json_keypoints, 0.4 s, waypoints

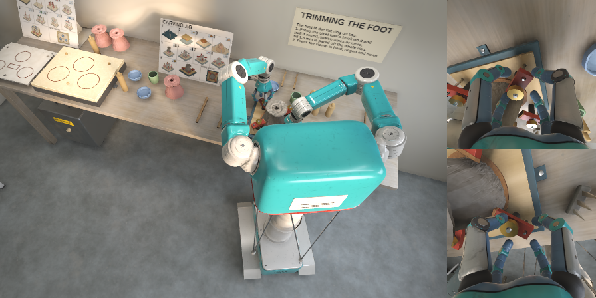R 315 -10 88, 12 6 -99, -98 -13 -13, 56, tips 0 -38 124, 31 0 123, 0 31 123, -31 0 123. L 527 85 86, -13 -5 -99, 98 13 -13, 56, tips 0 31 123, 31 0 123, 0 -38 124, -31 0 123. Base. Camera -471 360 1256, 52 -3 -86, -7 -100 0
{"right": {"points": [299.7, -17.2, 206.6, 351.8, -4.7, 92.7, 277.3, -14.5, 82.8], "thumb": [0.0, -38.1, 124.4], "index": [31.4, 0.0, 123.4], "middle": [0.0, 31.0, 123.1], "ring": [-31.0, 0.0, 123.1]}, "left": {"points": [542.3, 91.3, 205.3, 564.5, 90.1, 81.4, 489.8, 80.6, 91.5], "thumb": [0.0, 31.1, 123.1], "index": [31.3, 0.0, 122.9], "middle": [0.0, -38.3, 124.0], "ring": [-31.3, 0.0, 123.2]}, "base": [0.0, 0.0, 0.000]}

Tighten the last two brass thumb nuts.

{"right": {"points": [298.3, -18.4, 206.4, 335.7, -33.5, 88.9, 291.4, 12.8, 86.3], "thumb": [0.0, -28.1, 122.1], "index": [31.5, 0.0, 123.3], "middle": [0.0, 30.9, 122.9], "ring": [-30.5, 0.0, 123.3]}, "left": {"points": [542.8, 92.6, 205.1, 549.9, 63.4, 84.6, 505.6, 109.8, 87.8], "thumb": [0.0, 30.8, 122.8], "index": [30.5, 0.0, 122.8], "middle": [0.0, -26.9, 122.4], "ring": [-31.3, 0.0, 123.3]}}
